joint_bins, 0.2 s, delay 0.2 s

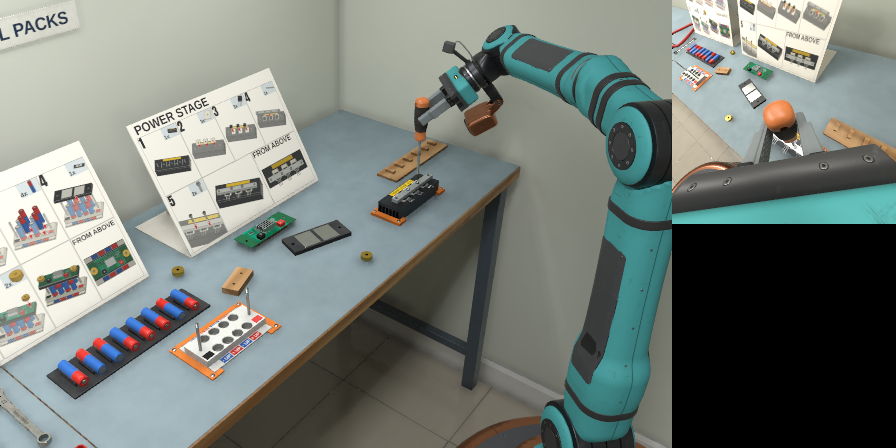R joints -3 -2 102 52 80 85, 642 203 223, 3 77 -63, 100 -3 1, 33. Camera -718 566 850, 83 -10 -55, -13 -99 -1

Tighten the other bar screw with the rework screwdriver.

128 127 130 129 126 126 53
